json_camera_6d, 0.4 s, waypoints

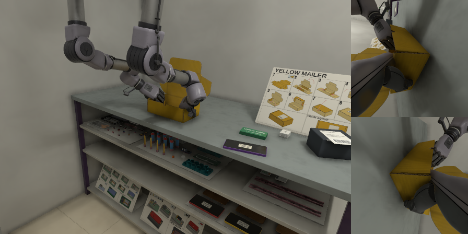R 85 -11 1174, 43 49 75, -78 -22 59, 6, tips 14 35 124, 21 56 123, 5 57 124, -12 57 122, -30 57 109. L -104 -75 1291, 32 52 80, -83 -25 49, 4, tips 13 -47 122, 22 -65 124, 5 -66 124, -13 -67 121, -32 -67 109. Base. Camera 406, 3 -94 -34
{"right": {"position": [0.085, -0.011, 1.174], "rotation": [-0.454, 0.842, -0.292, -0.778, -0.215, 0.590], "gripper": 0.006, "thumb": [0.014, 0.035, 0.124], "index": [0.021, 0.056, 0.123], "middle": [0.005, 0.057, 0.124], "ring": [-0.012, 0.057, 0.122], "little": [-0.030, 0.057, 0.109]}, "left": {"position": [-0.104, -0.075, 1.291], "rotation": [-0.454, 0.819, -0.351, -0.833, -0.250, 0.494], "gripper": 0.004, "thumb": [0.013, -0.047, 0.122], "index": [0.022, -0.065, 0.124], "middle": [0.005, -0.066, 0.124], "ring": [-0.013, -0.067, 0.121], "little": [-0.032, -0.067, 0.109]}, "base": [0.000, 0.000, 0.000]}

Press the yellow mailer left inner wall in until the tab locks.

{"right": {"position": [0.082, 0.001, 1.176], "rotation": [-0.431, 0.861, -0.268, -0.783, -0.210, 0.586], "gripper": 0.000, "thumb": [0.016, 0.046, 0.120], "index": [0.021, 0.056, 0.123], "middle": [0.005, 0.056, 0.124], "ring": [-0.012, 0.056, 0.121], "little": [-0.030, 0.055, 0.109]}, "left": {"position": [-0.103, -0.059, 1.291], "rotation": [-0.438, 0.837, -0.328, -0.830, -0.235, 0.507], "gripper": 0.000, "thumb": [0.016, -0.059, 0.117], "index": [0.023, -0.070, 0.124], "middle": [0.005, -0.067, 0.124], "ring": [-0.013, -0.064, 0.120], "little": [-0.032, -0.068, 0.109]}, "base": [0.000, 0.000, 0.000]}
